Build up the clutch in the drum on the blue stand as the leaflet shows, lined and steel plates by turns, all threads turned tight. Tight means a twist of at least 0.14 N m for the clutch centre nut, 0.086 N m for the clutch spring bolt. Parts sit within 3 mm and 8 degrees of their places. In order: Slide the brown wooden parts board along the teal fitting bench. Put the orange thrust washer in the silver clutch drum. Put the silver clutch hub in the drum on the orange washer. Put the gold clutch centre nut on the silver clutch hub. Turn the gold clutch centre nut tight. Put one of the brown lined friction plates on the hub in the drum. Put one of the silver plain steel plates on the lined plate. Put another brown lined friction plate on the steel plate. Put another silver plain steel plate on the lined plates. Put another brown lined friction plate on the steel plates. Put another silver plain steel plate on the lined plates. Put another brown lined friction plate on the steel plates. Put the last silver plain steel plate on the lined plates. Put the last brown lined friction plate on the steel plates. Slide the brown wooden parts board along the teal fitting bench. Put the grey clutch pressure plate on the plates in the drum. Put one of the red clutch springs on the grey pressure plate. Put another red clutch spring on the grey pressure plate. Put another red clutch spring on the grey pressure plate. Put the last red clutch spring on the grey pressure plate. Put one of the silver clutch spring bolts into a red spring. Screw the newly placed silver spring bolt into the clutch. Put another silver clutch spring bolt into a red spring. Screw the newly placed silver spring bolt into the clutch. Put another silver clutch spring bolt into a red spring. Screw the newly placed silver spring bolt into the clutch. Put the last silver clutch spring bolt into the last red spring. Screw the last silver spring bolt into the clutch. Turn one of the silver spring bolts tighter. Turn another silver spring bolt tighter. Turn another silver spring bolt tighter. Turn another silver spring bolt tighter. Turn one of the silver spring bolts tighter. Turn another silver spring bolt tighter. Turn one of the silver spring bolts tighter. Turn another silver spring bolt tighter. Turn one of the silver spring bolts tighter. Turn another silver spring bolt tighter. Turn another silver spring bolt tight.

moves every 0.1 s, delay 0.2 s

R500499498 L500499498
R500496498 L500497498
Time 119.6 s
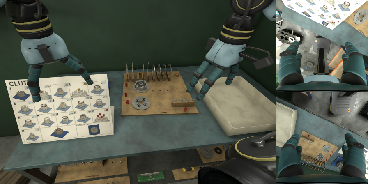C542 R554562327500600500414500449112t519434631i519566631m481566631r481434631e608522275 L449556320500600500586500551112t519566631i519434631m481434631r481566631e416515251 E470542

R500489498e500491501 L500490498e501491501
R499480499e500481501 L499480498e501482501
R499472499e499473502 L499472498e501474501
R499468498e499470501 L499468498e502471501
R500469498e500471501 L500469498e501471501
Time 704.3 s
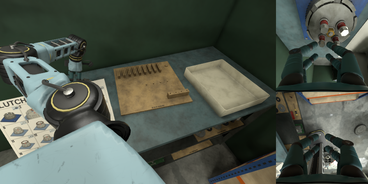C549 R615591227500600500525500403015t519484631i519515631m481516631r481484631e597549153 L407629387469592477559499419021t519519631i519481631m481482631r481518631e420556328 E558549

L507498497500417501500e523510521
L507497499500417501500
L507497501500417501500
L506498502500417500500
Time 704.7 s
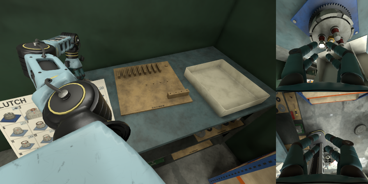C549 R615591226501600500525500403015t519484631i519515631m481516631r481484631e597549153 L410629385498592461600499494021t519519631i519481631m481482631r481518631e427559335 E558549

L506499504500417500500
L504499504500417499500e465507461
L503498505500417499500e460506450
L501497506501417499500e460505441
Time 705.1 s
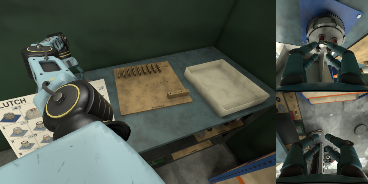C549 R615591226500600500525500403015t519484631i519515631m481516631r481484631e597549153 L413629387528592474568500574021t519519631i519481631m481482631r481518631e423561330 E558549

L499496506501416499500e463501440
L498496507501416499500e470497439
L497496506501416499500
L496496505502417499500
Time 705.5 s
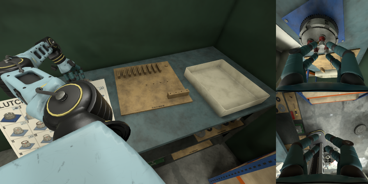C549 R616591227500600500525500403015t519484631i519515631m481516631r481484631e597549153 L414629390538593505486500599021t519519631i519481631m481482631r481518631e411562312 E558549

L495497504502417499500e487470466
L495497502502417499500e493463481
L495497501502417499500
L495498499502417499500t500495500i500506500m500504500r500495500
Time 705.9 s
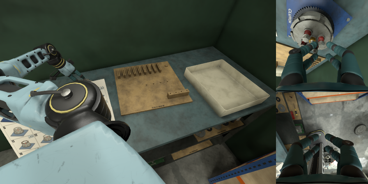C549 R616591227500600500525500403015t519484631i519515631m481516631r481484631e597549154 L412629393518593532414499551021t519519631i519481631m481481631r481518631e407554301 E558549

L495499498502417499500e509470522
L495499497502423499500m500504500r500495500
L496499498502443500500t500495500i500506500m500504500r500495500
L497499499502472501500i500501500m500504500r500496500
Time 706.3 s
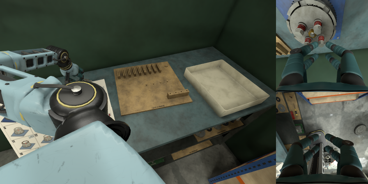C549 R616592227500600500525500403015t519484631i519515631m481516631r481484631e597549154 L409629393486593535406499466013t519515631i519485631m481484631r481515631e408544306 E558549

L500499500501512500500t500499500i500502499m500502500r500499500
L503500501501546500500t500490496i500516493m500513495r500487494e493505482
L505500501500568500500t500483491i500528485m500523487r500477487
L506499501501578500500t500481490i500529484m500525486r500475485e490526475
